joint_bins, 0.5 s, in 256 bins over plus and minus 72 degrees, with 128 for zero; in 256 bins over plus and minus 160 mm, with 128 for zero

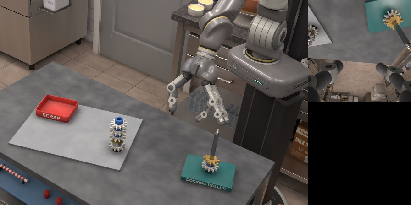R joints -14 6 -2 125 7 25 -117, 579 135 235, 44 18 -88, -37 93 0, 67, tips 0 -46 176, 30 125 157, 0 44 178, -30 124 157. Torso joints 840. Camera 1533 1015 1154, -56 -60 -57, -78 62 10

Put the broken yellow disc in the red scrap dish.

116 124 129 133 110 126 157 113 128 128 128 128 128 128 128 128 128 128 128 128 128
